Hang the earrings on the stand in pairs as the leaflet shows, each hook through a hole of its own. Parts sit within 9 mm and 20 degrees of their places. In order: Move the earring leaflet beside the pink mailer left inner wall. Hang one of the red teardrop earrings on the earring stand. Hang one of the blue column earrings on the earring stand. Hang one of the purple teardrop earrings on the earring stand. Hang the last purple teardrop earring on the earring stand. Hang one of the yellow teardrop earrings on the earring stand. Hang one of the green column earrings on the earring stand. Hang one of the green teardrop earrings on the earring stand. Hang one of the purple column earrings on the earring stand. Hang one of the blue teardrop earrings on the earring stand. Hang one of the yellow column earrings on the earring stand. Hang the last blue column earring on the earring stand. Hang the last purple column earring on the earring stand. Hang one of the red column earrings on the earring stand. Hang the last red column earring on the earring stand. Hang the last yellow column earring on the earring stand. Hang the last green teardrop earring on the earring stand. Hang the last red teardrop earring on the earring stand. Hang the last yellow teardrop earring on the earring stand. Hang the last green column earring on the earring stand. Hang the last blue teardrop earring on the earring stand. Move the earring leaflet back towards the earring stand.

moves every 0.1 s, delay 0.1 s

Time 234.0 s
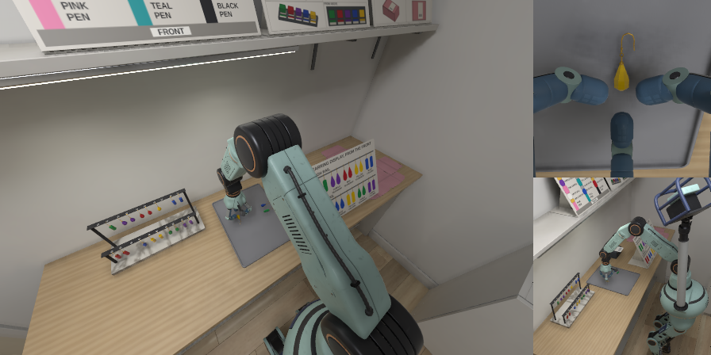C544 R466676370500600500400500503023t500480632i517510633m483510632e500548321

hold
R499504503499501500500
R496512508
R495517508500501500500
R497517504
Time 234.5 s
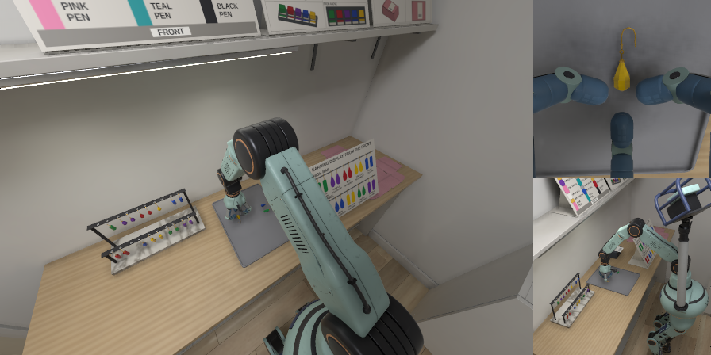C544 R465679372500600500400500504023t500480632i517510633m483510632e499551323

R499513501
R500509500
R498503499
R494498497
R493496496
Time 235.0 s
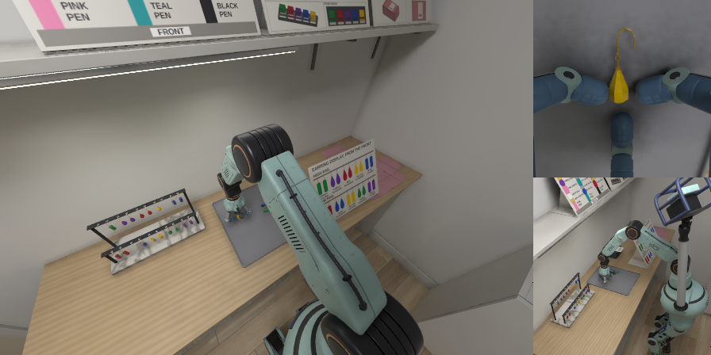C544 R463684372500600500400500504023t500480632i517510633m483510632e497556325

hold
hold
hold
R502502501t500505500i496497500m504498500
R503504501
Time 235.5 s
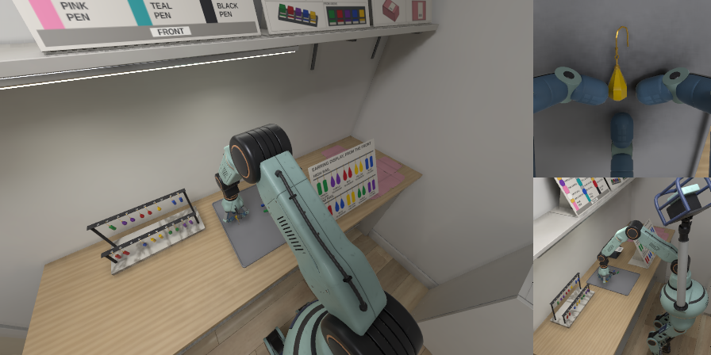C544 R462683372500600500400500504022t500481632i517510633m484509632e497555324

Ri496497500m504498500
Rt500501500i498499499m502499499
Rt500501499i498499498m502499499
Rt500502499i497498498m502499499
hold
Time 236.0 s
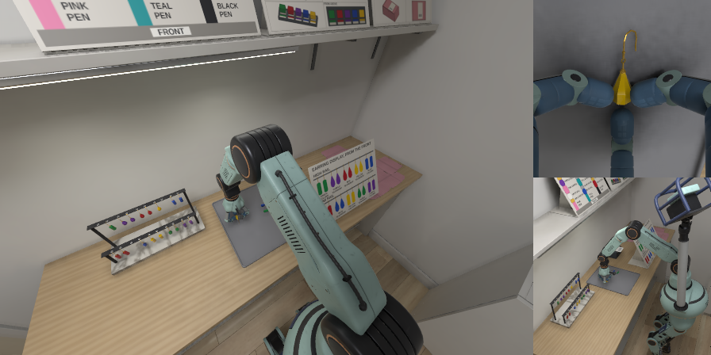C544 R463684372500600500400500504014t500484632i513508632m488507632e497556325

hold
R498488498501502501500
R494476496503507503500
R487472493504519505500
R482476490504532508500
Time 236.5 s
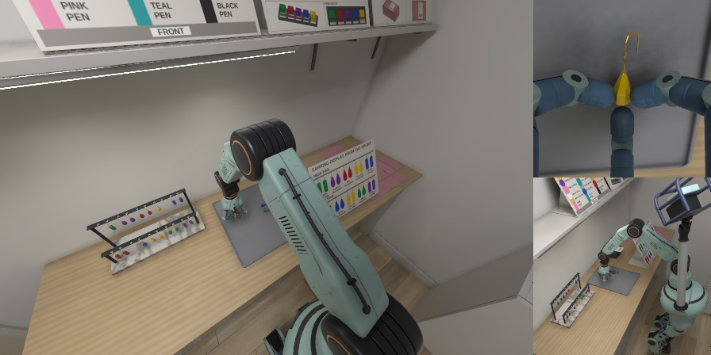C544 R461677371497600503401497513013t500485632i513508632m489507631e498551322

R481482489503538509500
R482486490502539510500
R483489491501539511500
R483490491500538511500
R481490490499538513500
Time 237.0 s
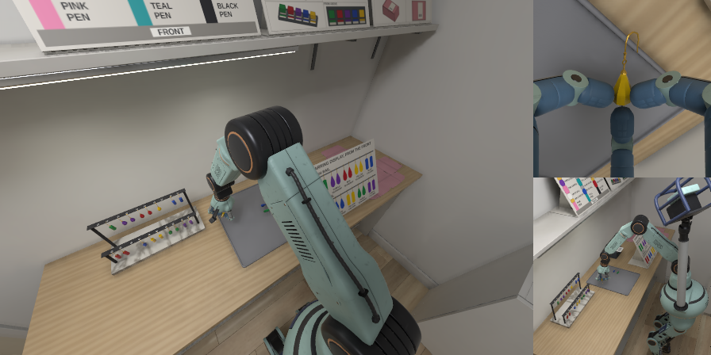C544 R450668365485598514436479574013t500485632i513508632m489507631e498542314

R476488488500535516500
R465482484505522521500
R455477480512509524500i499497499
R453475480512507525500
R454476482508509526500
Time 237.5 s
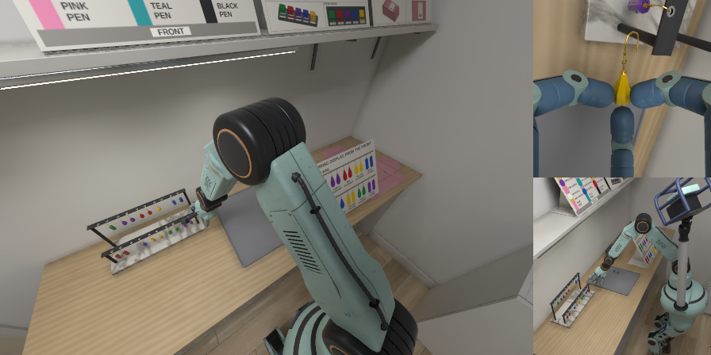C544 R429657357456582536488455588013t500485632i513508632m489507631e496534303

R462482486498516527500
R475488492489523526500
R483492496483525524500
R486494497480526524500
R486494498479525523500
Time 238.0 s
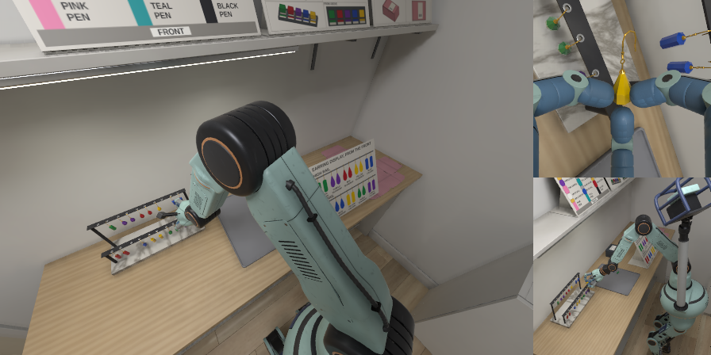C544 R415650353439566544538475589013t500485632i513507632m489507631e493535300

R486494498478524523500
R485494498477524524500
R484494499477523525500
R482495500477522525500
R481496502477521525500
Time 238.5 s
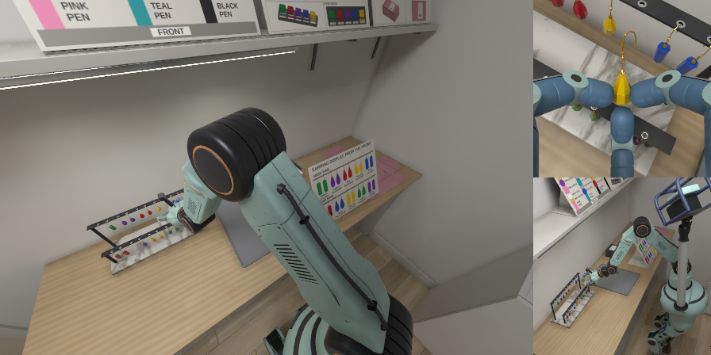C544 R406646352432556547571535562013t500485632i513507632m489507631e490537299

R479497505479518523500
R478499507484514519500
R481502508491508512500
R487503508
R494502505
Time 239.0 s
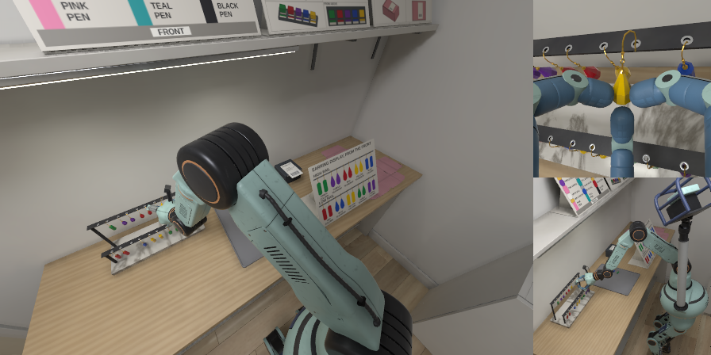C544 R396645355427546550565571529013t500485632i513507632m489507631e484543301

hold
R500500500
hold
hold
R499502501
R498504502
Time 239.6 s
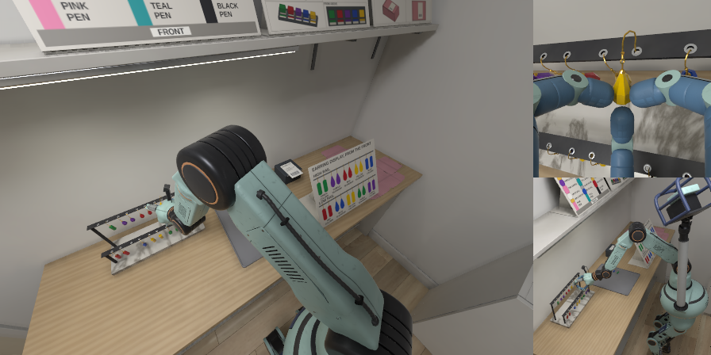C544 R394646356427546550564571529013t500485632i513507632m489507631e483544301

R497505502
R497504502
R497503501
R498503501
hold
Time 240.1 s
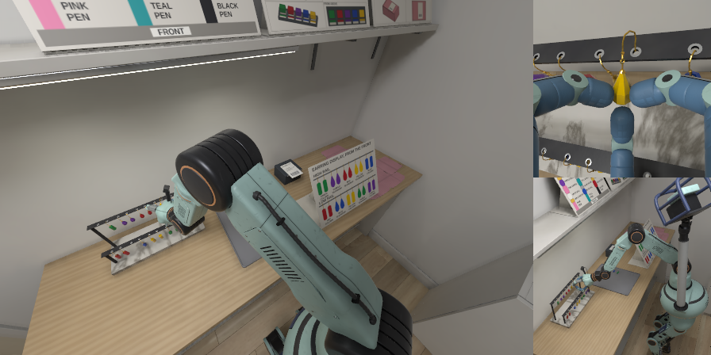C544 R393648357427546550564571529013t500485632i513507632m489507631e482546302

hold
hold
hold
R500502499
R500504498
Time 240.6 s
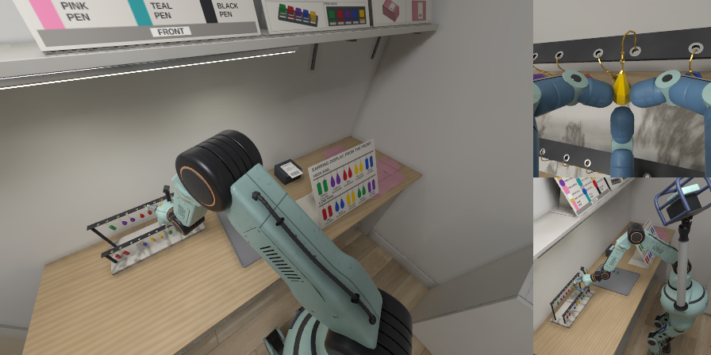C544 R393648357427546550564571529013t500485632i513507632m489507631e482547302

R501505497
R502505497
hold
hold
hold
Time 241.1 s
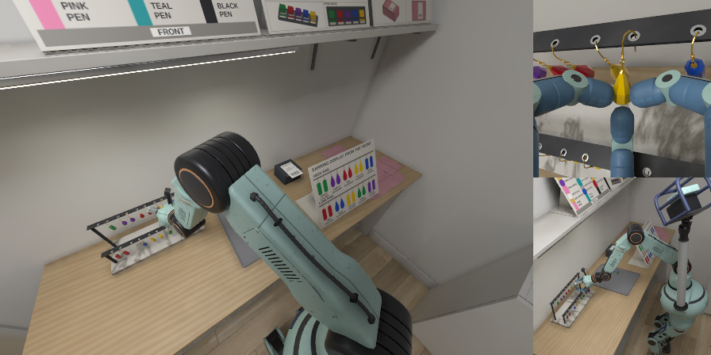C544 R393650356427546550564571529013t500485632i513507632m489507631e481548302

Rt500501499i499499500
Rt500501500i499500500
Rt500498500i502501500m498501500
Rt500495500i504502500m496502500
hold
Rt500497500m496502501
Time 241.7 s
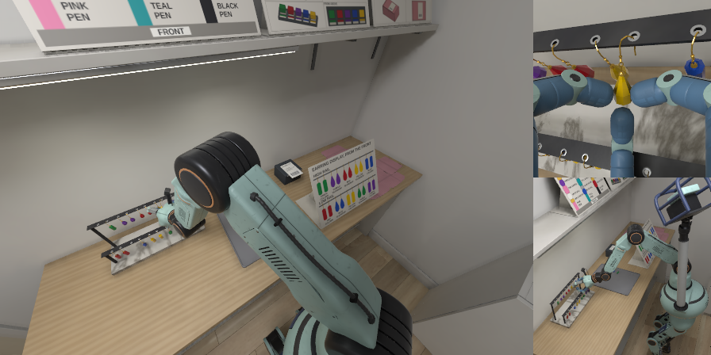C544 R393650356427546550564571529018t500482632i515509633m487508631e481548302

hold
Rm498501501
R506499497501500499500
R517496492501499497500
R528496490506494490500
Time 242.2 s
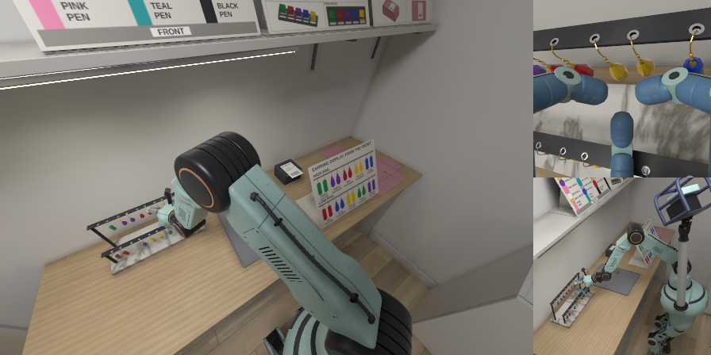C544 R395650355427547550565570530023t500480632i517510633m484509632e483545301

R538500492515487480500
R539504495521482474500
R534505499523479473500
R529505501524477474500
R525505502523477475500
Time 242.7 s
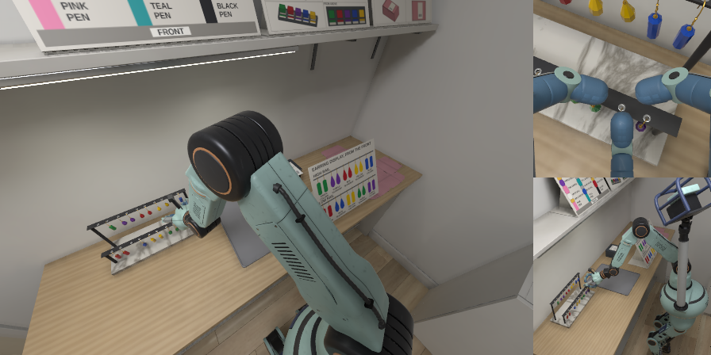C544 R414651352434559548570525566023t500480632i517510633m483509632e491537301

R522505502523476476500
R520505502523475476500
R519505503523474476500
R517505502522473477500
R516504503521472477500
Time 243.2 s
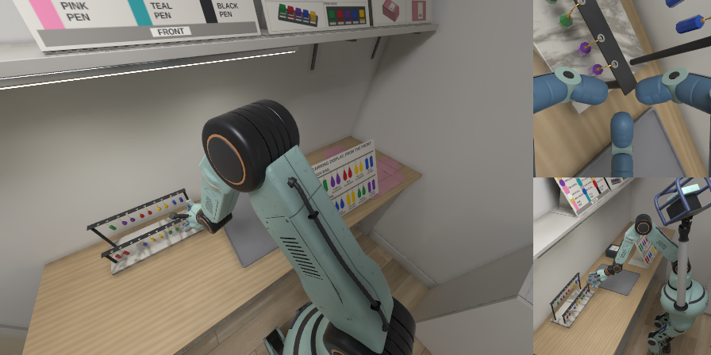C544 R426654353441567546529464589023t500480632i517510633m483509632e496534302

R515503503521473477500
R514503503521472478500
R514504503520472478500
R514504503520471478500
R513503503520470478500
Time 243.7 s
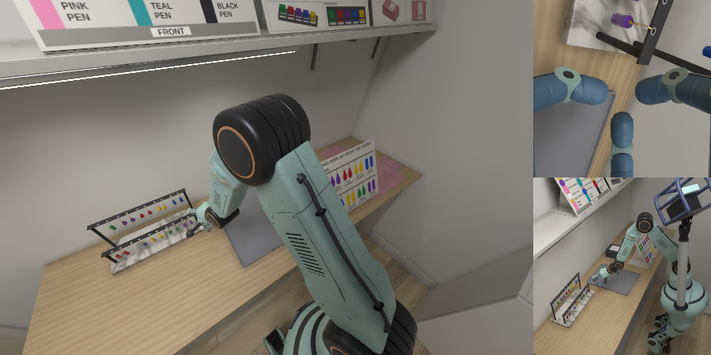C544 R434656355447572544469435569023t500480632i517510633m483509632e498533302

R513503503518470479500
R515504504518470478500
R517504505517470477500
R520504506516470477500
R529506509511473477500
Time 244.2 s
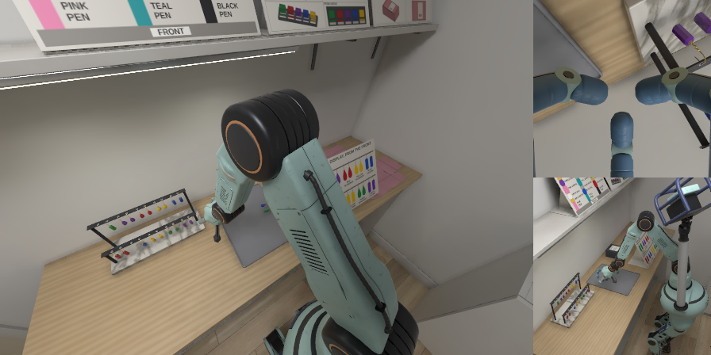C544 R443659357455579541415448506023t500480632i517510633m483509632e502532304

R542510514504479476500
R553511519496490478500
R558512523490503483500
R557511525489503484500
R555511526491492483500
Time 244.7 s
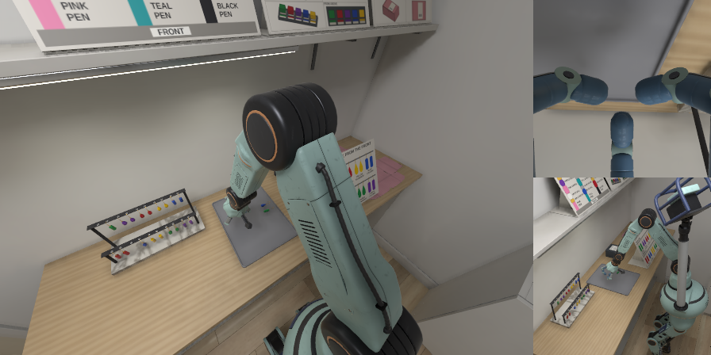C544 R466664364476592532403480485023t500480632i517510633m483509632e508531308

R546509522494478483500
R533507516497468484500
R522506511499463487500
R517505509499460489500
R515505508499459490500
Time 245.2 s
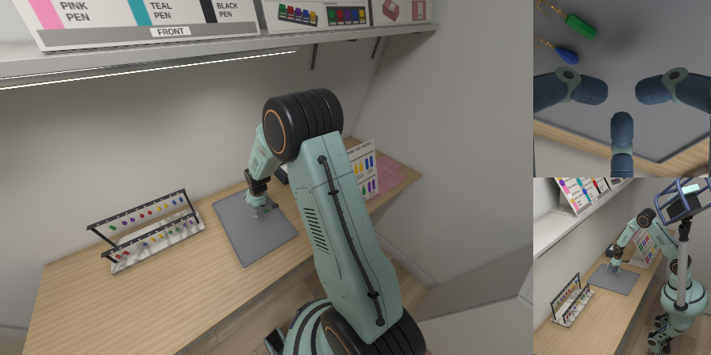C544 R488669374494598518416505446023t500480632i517510633m483509632e514536317

R515505508499459491500
R514507507499462492500
R514508508499467493500
R513510507499477494500
R510512505498490497500
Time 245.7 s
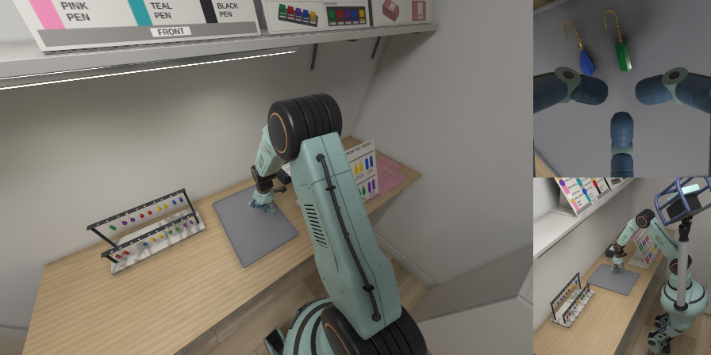C544 R497672378499599513475513404023t500480632i517510633m483509632e516539322

R506510504
hold
hold
R499500499
hold
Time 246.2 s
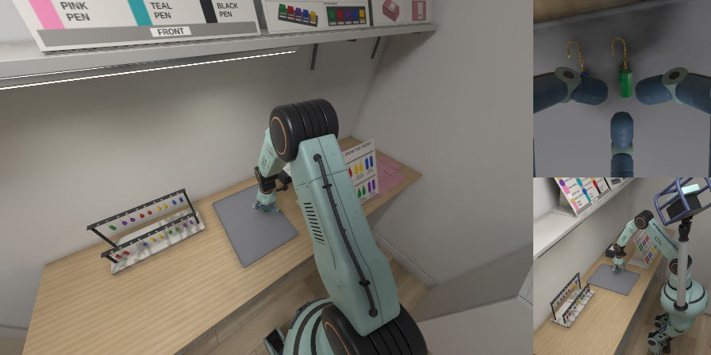C544 R500676380501599512484512402023t500480632i517510633m483509632e516543325

R500503501498508500500
R500508503495521501500
R500512504494530502500
R500513504493533503500
R500512503495525502500
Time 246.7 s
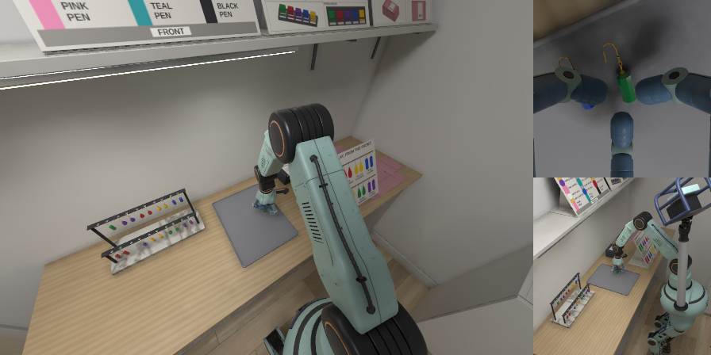C544 R500680380502600505458505409023t500480632i517510633m483509632e516546328

R500510501498512501500
R501506499
R504502497
R507501496
R508500495
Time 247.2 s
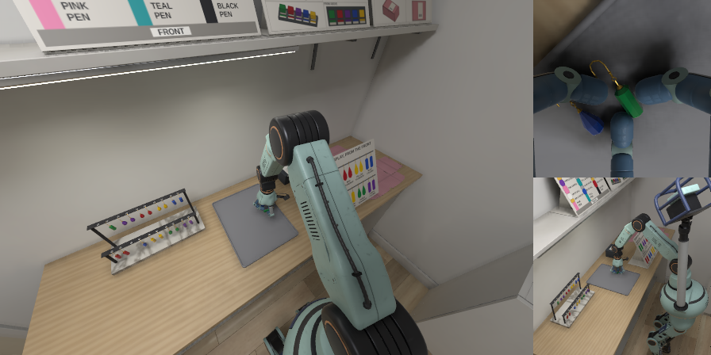C544 R501684381500600500438500422023t500480632i517510633m483509632e516550331

R507499496
R507500495
R507500495
R507500496
R505496497
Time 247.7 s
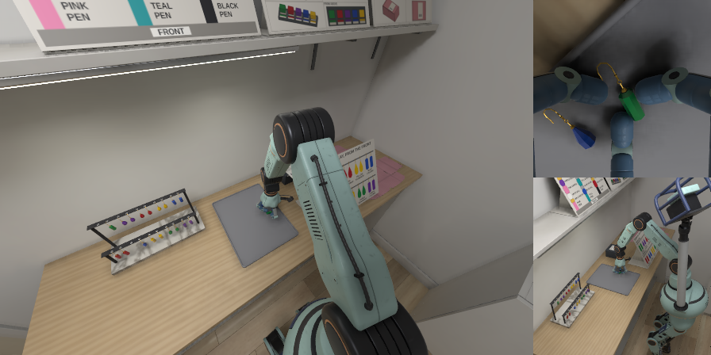C544 R505684378500600501438500421023t500480632i517510633m483509632e518548330

R500488500
R497484501500492500500
R497486498499478500500
R498489497499468500500
R499490497500465500500
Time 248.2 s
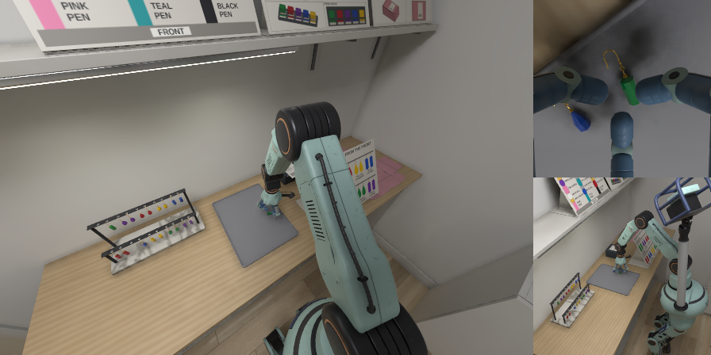C544 R505678377500600500456500410023t500480632i517510633m483509632e519544327

R499493497500473500500
R499496498500487500500
hold
hold
hold
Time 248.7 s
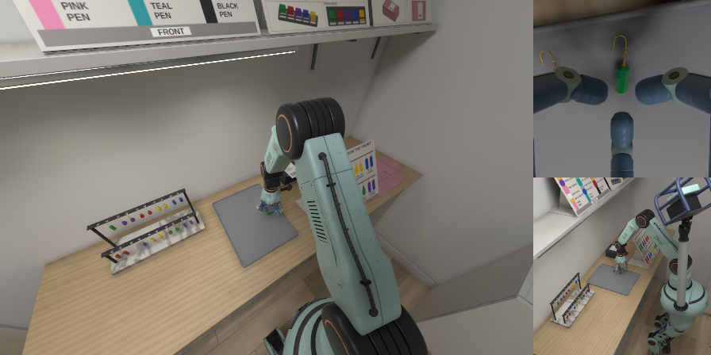C544 R504675376500600500487500401023t500480632i517510633m483509632e519542326

R493509499500506500500
R487518498500511500500
R490520498500508500500
R497517499
R500511500
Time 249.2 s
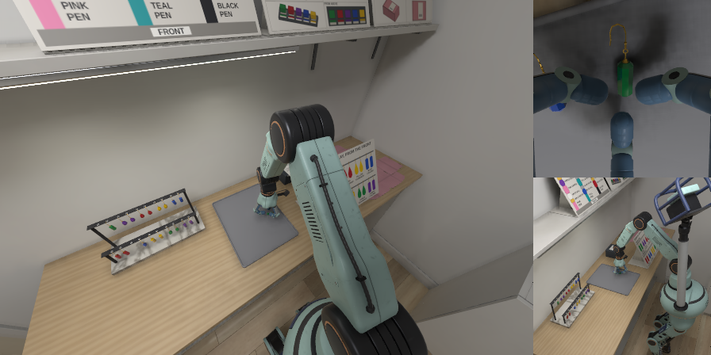C544 R501683375500600500476500403023t500480632i517510633m483509632e516547329

R500505501
R498499505
R498496508
R499497506
hold
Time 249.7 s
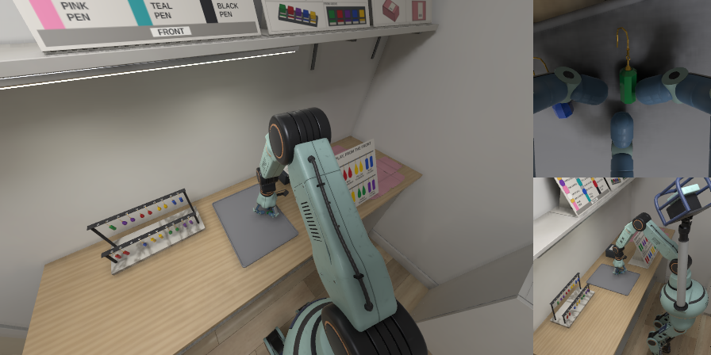C544 R500683378500600500476500403023t500480632i517510633m483509632e516549330

hold
hold
R500503498t500505500i495497499m504498500
R500504496
R500503496t500505500i496498500m504498500
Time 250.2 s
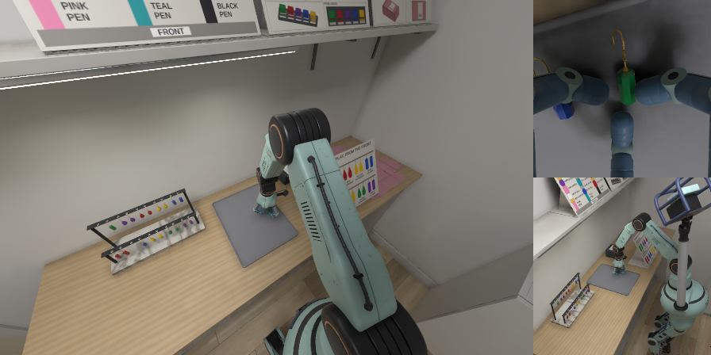C544 R500684377500600500476500403017t500483632i514508632m486508632e515549330

Rt500501499i498499499m502499499
Rt500501499i498499499m502499499
Rt500501499
Ri498499499m502499499
hold
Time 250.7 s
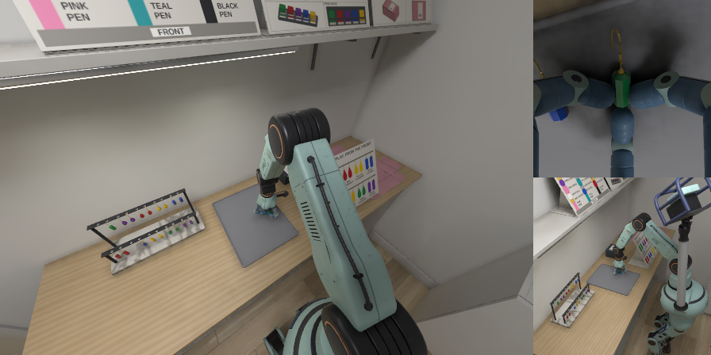C544 R500684376500600500476500403012t500485632i512507632m488507631e515549330

Rt500501500
hold
R499499500i499498499
R494490498501498500500t500501500
R485480494502495501500i498498499
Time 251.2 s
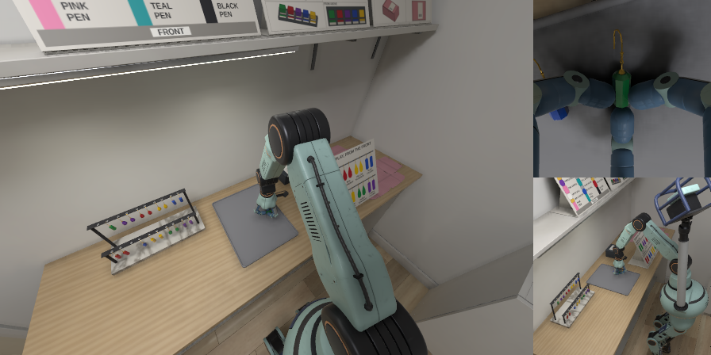C544 R500683376500600500477500403011t500485632i511507632m489506631e515549330

R469475488503489500500t500502499
R454475484503482499500m501499500
R443478480504476497500
R440481478504473496500
R440484478505472496500
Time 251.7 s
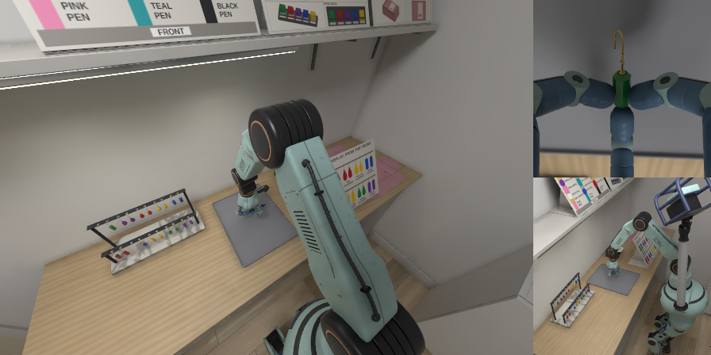C544 R474670367502600508514508401010t500486632i511507632m490506631e504540316

R439486478506471495500
R438487477507470494500
R438487476508469494500
R440487476510469493500i499498499
R440487476512470493500
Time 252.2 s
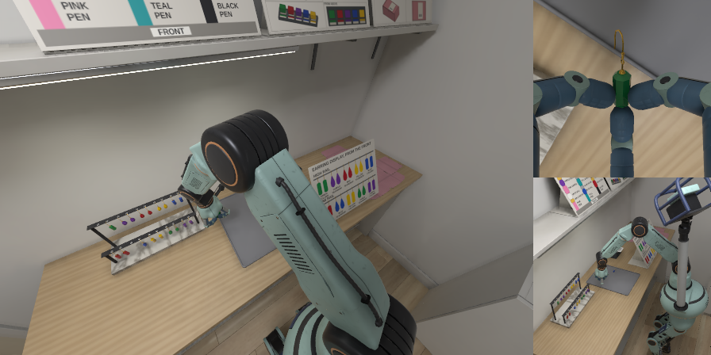C544 R443663356505597522562515423010t500486632i511507632m490506631e492540306

R438487474513471494500
R440487474514472495500
R440485475515473495500
R439485475516475496500
R439486474516477498500
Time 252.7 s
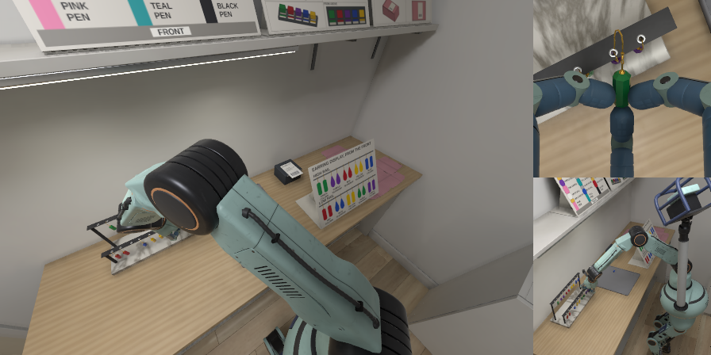C544 R406654341496586551595519476010t500486632i511507632m490506631e474546289

R441486475516479499500
R440486476516481501500
R440487478515483503500
R440488482514486505500
R444491487512490507500
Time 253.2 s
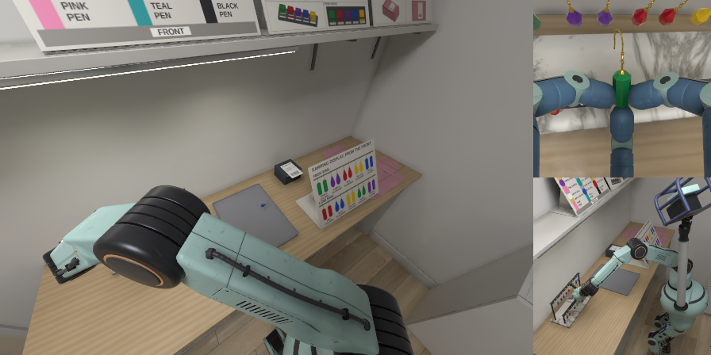C544 R376647330476570567597521512010t500486632i511507632m490506631e465555279

R454496494509494507500
R465500502506497507500
R477504508503500506500
R486506510501501505500
R494504507
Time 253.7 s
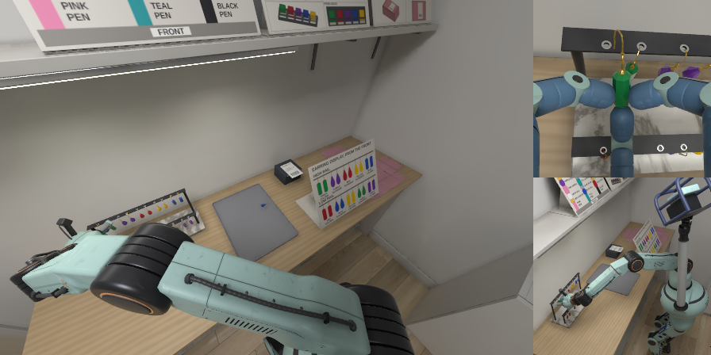C544 R355646329465558573593529521010t500486632i511507632m490506631e456571274

hold
hold
hold
R498503500
R496507500
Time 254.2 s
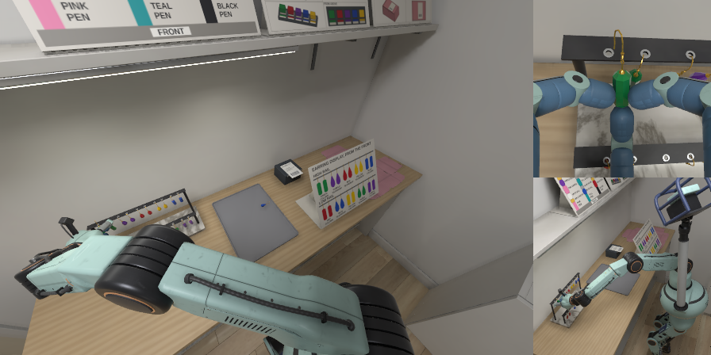C544 R354646330464558573593531521010t500486632i511507632m490506631e456573275

R497508501501500500500
R499505502
R499503502
R499503502
hold
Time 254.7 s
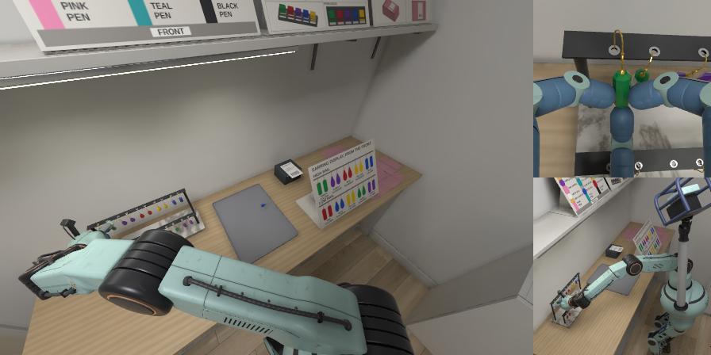C544 R353649331464557574593531522010t500486632i511507632m490506631e454577275

hold
hold
R501502499
R501504498
R501505497
R502505496
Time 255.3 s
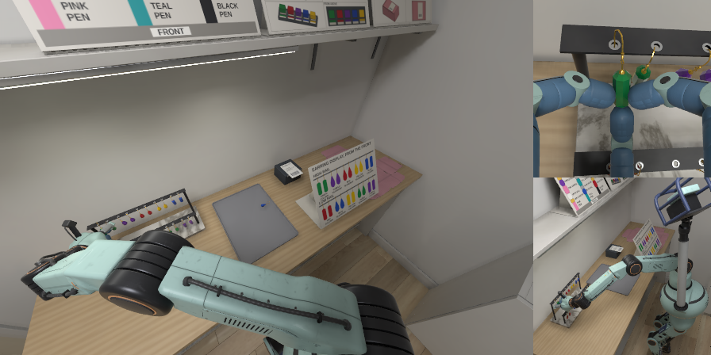C544 R353651331464557574593531522010t500486632i511507632m490506631e454578275

hold
hold
hold
Ri500498500
Rt500501500i500499500
